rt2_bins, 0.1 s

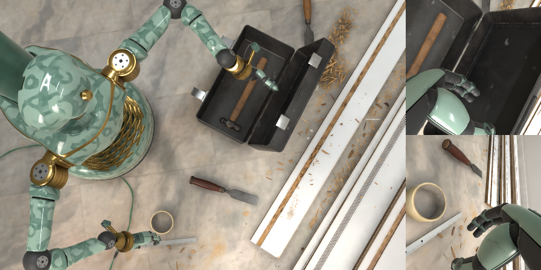R 389 -250 147, 27 -32 -91, 63 77 -8, 44, tips 13 11 104, 20 68 106, 5 67 105. L 469 404 306, 99 -4 -10, 9 -28 96, 44, tips 13 -11 104, 20 -67 105, 6 -68 105. Camera 458 14 1644, -7 10 -99, 84 54 -1

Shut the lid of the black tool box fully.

0 128 128 128 128 128 128 113 128 128 128 128 128 128 128 128 128 130 130 133 117 129 140 115 128 128 128 128 128 128 128 128 128
